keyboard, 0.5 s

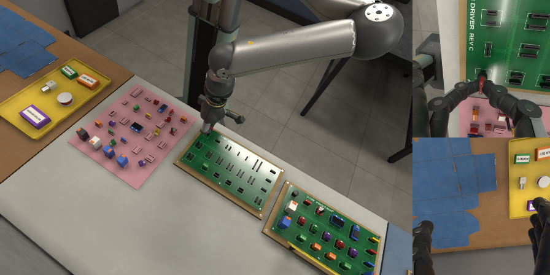R -620 395 742, 0 100 0, 82 0 -57, 126, tips 0 -75 145, 23 74 147, 0 74 147, -23 74 147. L 102 658 464, 4 100 8, -52 9 -85, 0, tips 0 9 144, 23 -85 143, 0 -6 145, -23 -87 141. Base. Camera 728, 11 84 54, 99 -13 0

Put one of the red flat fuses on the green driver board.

L> d29 f16 s20
